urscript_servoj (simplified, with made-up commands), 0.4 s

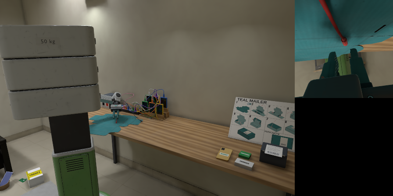R joints 0 67 104 74 -115 -96 -59, 548 -312 47, -74 21 -64, -27 -96 0, 24. Torso joints 400. Base. Camera -1078 -88 626, 92 -30 -25, -31 -95 -3
servoj([0.0070, 1.1722, 1.8165, 1.2874, -2.0051, -1.6721, -1.0349])
rq_move(191)
set_torso([0.400])
set_base([0.000, 0.000, 0.0000])

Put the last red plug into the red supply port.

servoj([0.0094, 1.1401, 1.8296, 1.2881, -1.9784, -1.6465, -1.0359])
set_base([0.000, 0.000, -0.0001])
